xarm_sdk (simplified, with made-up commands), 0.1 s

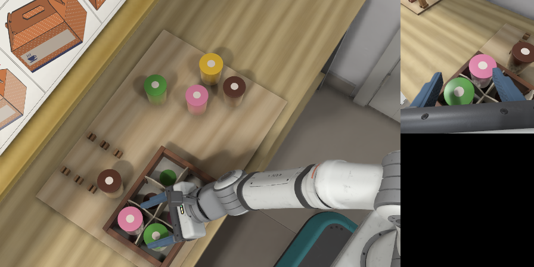R 533 278 141, 51 60 -62, 76 -64 0, 75. Base. Camera 313 392 1334, 21 -27 -94, -79 -62 0
arm.set_servo_cartesian([533.5, 278.2, 141.0, 179.6, -51.9, 50.2])
arm.set_gripper_position(582)
base.move(0.0, 0.0, 0.0)

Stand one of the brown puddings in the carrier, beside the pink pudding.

arm.set_servo_cartesian([581.7, 258.7, 137.5, 179.9, -53.5, 49.9])
base.move(-0.2, 0.0, 0.0)
